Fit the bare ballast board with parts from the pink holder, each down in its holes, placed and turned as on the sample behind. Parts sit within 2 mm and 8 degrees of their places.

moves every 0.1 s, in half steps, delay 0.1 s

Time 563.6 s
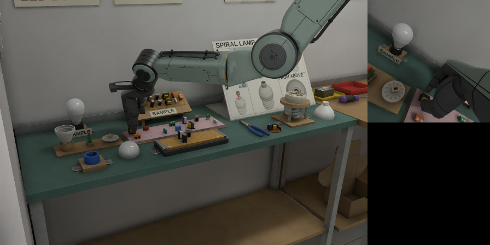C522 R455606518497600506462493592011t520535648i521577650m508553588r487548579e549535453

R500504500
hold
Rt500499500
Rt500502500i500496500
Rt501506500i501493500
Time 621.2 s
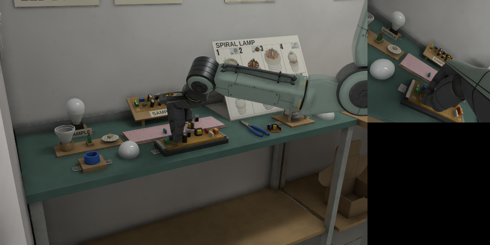C522 R492603491496599511468488594000t519546649i522566650m508554576r487551567e590550433

hold
R500500500
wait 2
Rt501505498i501494498
R500502500t500501500i500499500
Rt500499500i500501500
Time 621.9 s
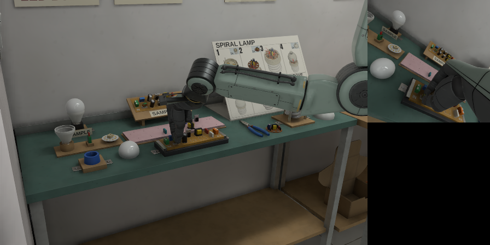C522 R492604491496599511468488594000t519546649i522567651m508554576r487551567e590550433

hold
Rt500499500i500501500
Rt500499500
Rt500495500i499505500m500500501r500500501
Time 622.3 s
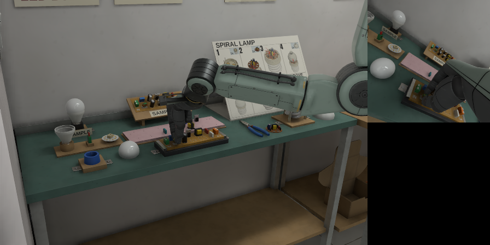C522 R492604491496599511468488594000t519544649i522568651m508554576r487551567e590550433

Ri499505499m500501504r500498506
Rt500497500m500499508
Ri500501500m500496507r500499506
Rm500498507r500499507
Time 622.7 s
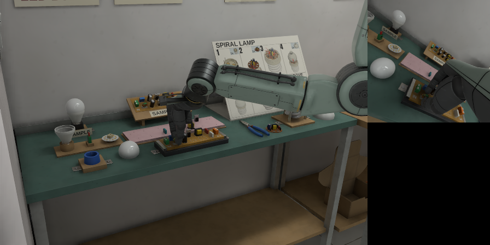C522 R492604491496599511468488594005t519539649i521573650m508554580r487549572e590550433

Rm500499504r500499506
hold
Rm500500503r500500502
Rm500501502
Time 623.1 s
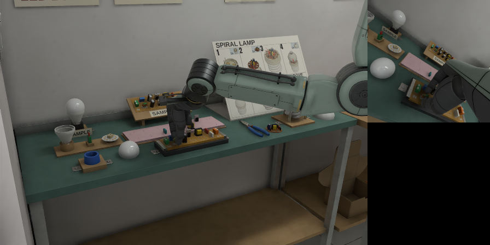C522 R492604491496599511468488594003t519539649i521573650m508552588r487548579e590550433

R500488500t501499500i500501500m500501502
R500468500
R507460515498498503500t500499500
R517468542493498510500
R525482565491498516500
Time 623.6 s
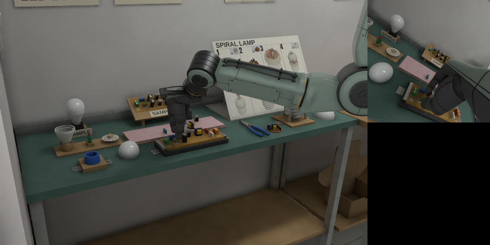C522 R492599492495599510468489594005t520539649i521573650m508553589r487548580e591550433

R531494577489496519500
R533500581489496519500
R532500579490496520500
R532502579490496520500
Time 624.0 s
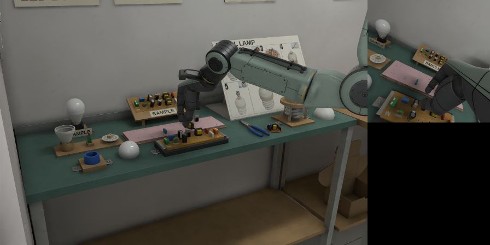C522 R498596508481598501466493594005t519538649i521573650m508553590r487548580e594550433

R532504582488498521500
R530508581486498522500
R524520559491498516500
R513534529
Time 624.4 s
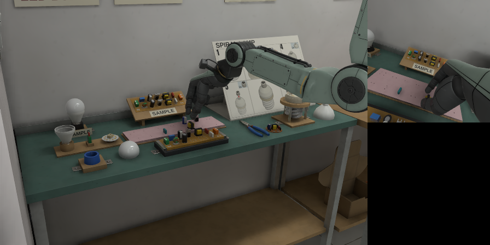C522 R505598527464593490464497593005t519538649i521573650m508553590r487548580e591550439

R504530508
hold
hold
hold
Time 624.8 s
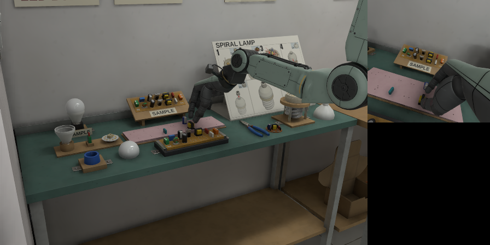C522 R505602530463592489464497593005t519538649i521573650m508553590r487548580e591549439

R500502500
R498502499t500497500i499504500
R498502499t500493500i499507500
R498504499
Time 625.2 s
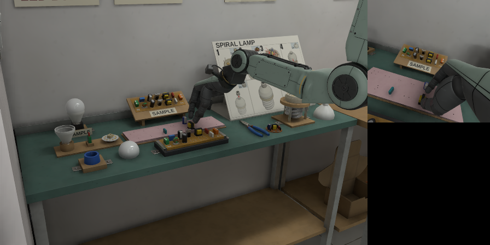C522 R505602530463592489464497593007t519537649i521575650m508553590r487548580e591550439

R497508498
R494512498
R493514500
R494514498
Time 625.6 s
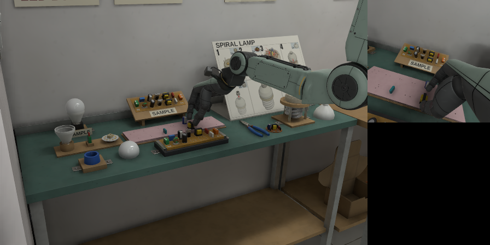C522 R505604529463592489464497593015t519532649i520580650m508553590r487548580e591549439

R497508498
R500502500
hold
hold
Rt500504500i500497500
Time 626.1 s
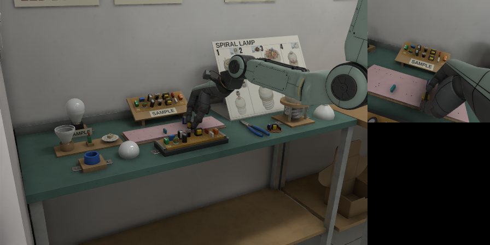C522 R504606529463592489464497593015t519532649i520580650m508553590r487548580e591549439

Rt500507500i500493500
hold
R500500500t500506500i501493500
Rt501504499i501495499
Rt501507497i501492497m500500497r500500498
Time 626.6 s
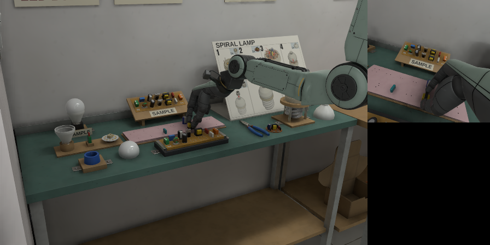C522 R504606529463592489464496593009t519536649i521576651m508553590r487548580e591549439

Rt501511496i502488496m500499496r500500496
Ri502489497
Rm500500496r500500496
Ri501490497m500500496r500500497
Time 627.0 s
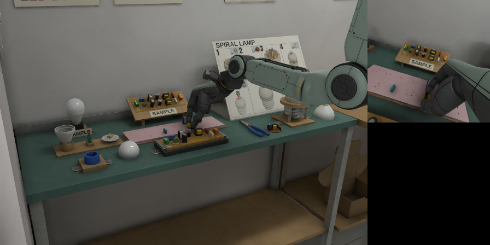C522 R504606529463592489464497593007t519536648i521574650m508552586r487548576e591549439

Rm500500496r500500497
Rm500500496r500501497
hold
R500498500m500500496r500501497
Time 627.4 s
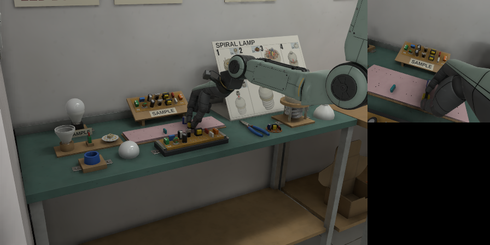C522 R504606529463592489464497593007t519537648i521575650m508552581r487549573e591549439

R500490500
R501476498m500501497r500501497
R502454494500502500500
R504440488500506500500
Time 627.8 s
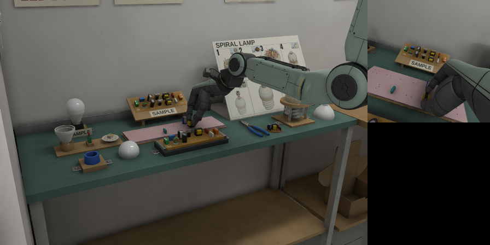C522 R504604529463592490464496593008t519537648i521575650m508553577r487550569e591549439

R504458484500522500500m500501499r500501499
R505482479498536499500
R506494475498540499500
R505498472500542500500
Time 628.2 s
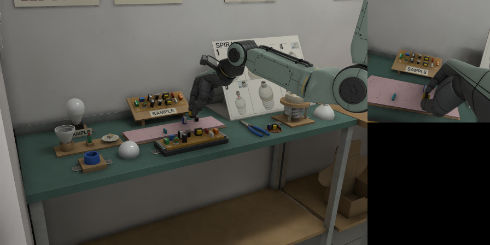C522 R505595526462593495480497598008t519537648i521575650m508554576r487551568e593550435

R505500472500544500500
R507502470500546500500
R506502467500548500500
R507500466500550500500
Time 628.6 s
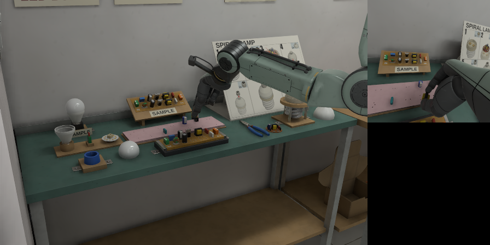C522 R507594520463592508514497599008t519537648i521575650m508554576r487551568e596550432

R507500463498554499500
R507502463498558499500
R505502462498558499500
R505502462497558500500
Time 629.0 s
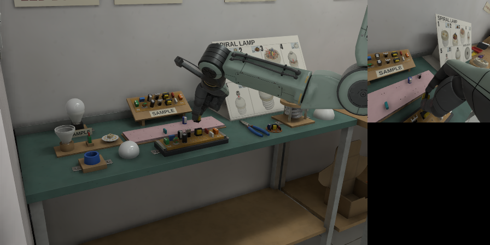C522 R509594512470592525558496582008t519537648i521575650m508554576r487551568e588550434

R505502462497558500500
R505504466497558498500
R504506471497556498500
R502516477496546499500
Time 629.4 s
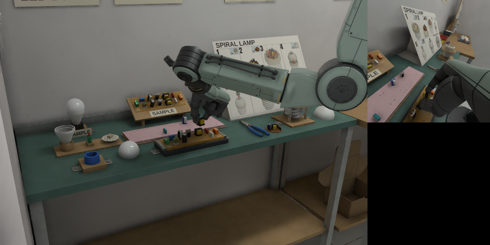C522 R511594505481592535585497553008t519537648i521575650m508554576r487551568e579548437

R503536482496524499500
R504542488
R503524492
R500506497
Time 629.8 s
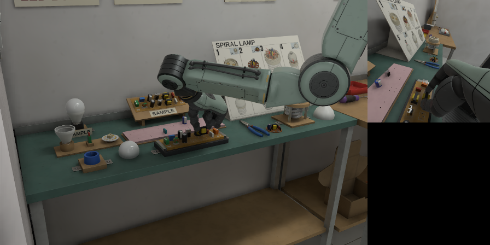C522 R512601501489592537594497534008t519537648i521575650m508554576r487551568e572547439

hold
hold
R500500503498498503500
R503502502
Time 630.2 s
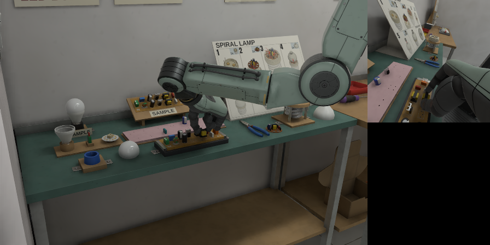C522 R512602501489592537594497534008t519537648i521575650m508554576r487551568e572547439

R503502500499498502500
R500502500
R500504500
R500506500
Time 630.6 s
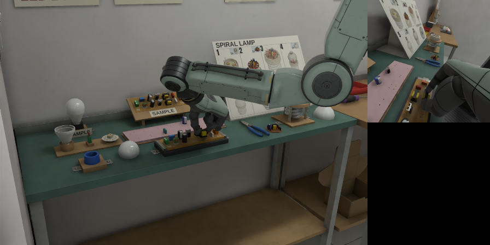C522 R512602501487593535593499536008t519537648i521575650m508554576r487551568e573547439

R500506500
R500506500
hold
hold
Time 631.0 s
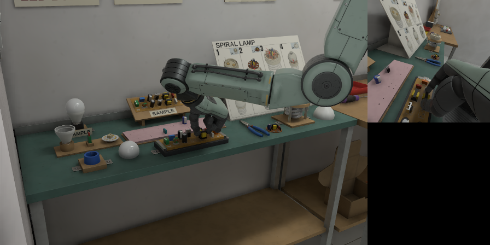C522 R512604501487593535593499536008t519537648i521575650m508554576r487551568e573547439

hold
R498500499t501505499i501495499
Rt501500500i500499500
Rt500499500i500501500
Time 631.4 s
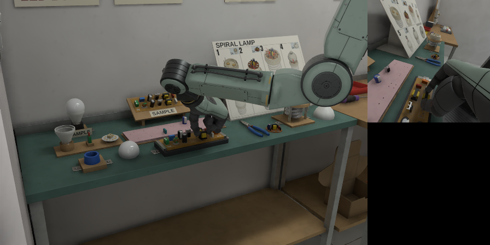C522 R512604501487593535593499536009t519536648i521575651m508554576r487551568e573547439

Rt500499500
Rt500499500i500501500
Rt500499500i500501500
Rt500497500i499504500
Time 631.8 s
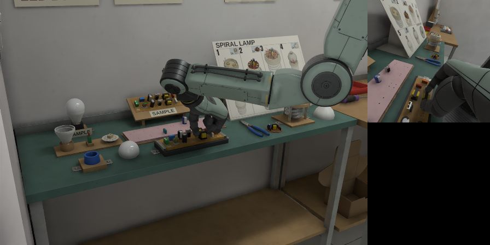C522 R512604501487593535593499536012t519534649i521577651m508554576r487551568e573547439

hold
Rm500500502r500499502
Rm500498505r500499506
Rm500498509r500497508
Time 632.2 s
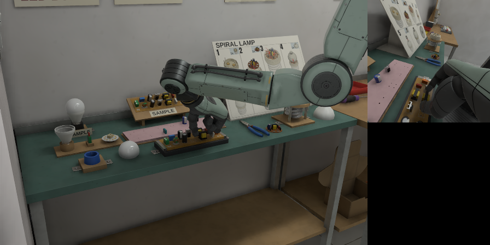C522 R512604501487593535593499536016t519532649i520581651m508554577r487551569e573547439

Rm500499505r500498508
Ri500499499m500500503r500499506
Rm500500503
Rr500500502
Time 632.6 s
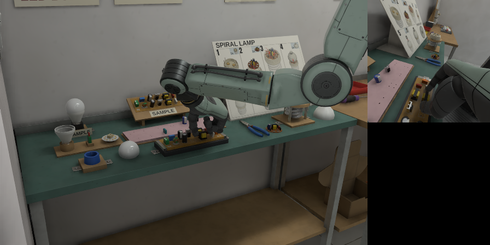C522 R512604501487593535593499536015t519532649i520580650m509552584r487548578e573547439

hold
R500496500t500499500i500502500m499500503
R500478500
R500462503498498499500m500500503
